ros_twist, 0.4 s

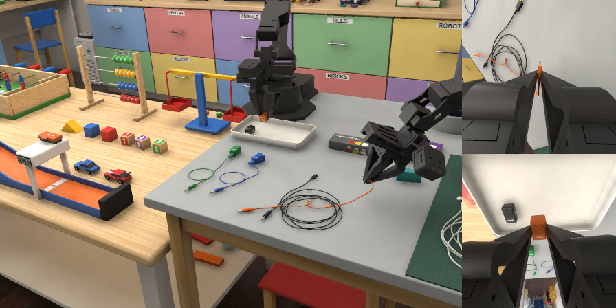R 251 -416 825, 24 4 -97, -2 100 4, 17. L 431 -93 809, 15 -51 -85, -55 67 -50, 4. Camera 1213 101 1275, -75 -49 -45, -52 85 -6

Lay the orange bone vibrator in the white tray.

right_twist: {linear: {x: 0.000, y: -0.015, z: -0.028}, angular: {x: -0.05, y: -0.03, z: -0.04}}
right_gripper: {position: 0.007}
left_twist: {linear: {x: 0.003, y: -0.003, z: -0.006}, angular: {x: -0.01, y: -0.02, z: 0.01}}
left_gripper: {position: 0.000}
